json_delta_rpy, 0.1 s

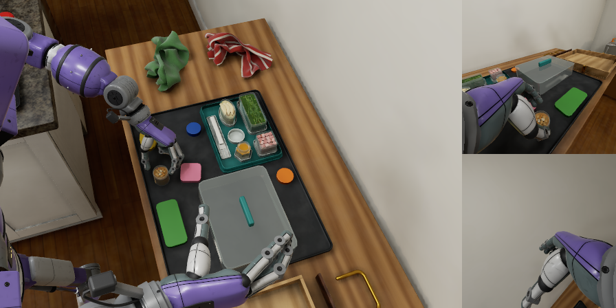R 461 -208 1378, 65 75 -13, 76 -64 7, 96, tips 15 -12 123, 21 106 124, 4 106 125, -13 107 122. L 387 181 931, -22 -47 -86, -91 42 0, 52, tips 15 -14 124, 24 -80 125, 6 -81 125, -10 -41 66. Base. Camera 361 -394 1897, 20 49 -85, 95 -32 4

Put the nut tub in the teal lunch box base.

{"left": {"position": {"x": -0.2, "y": -0.5, "z": -6.4}}}
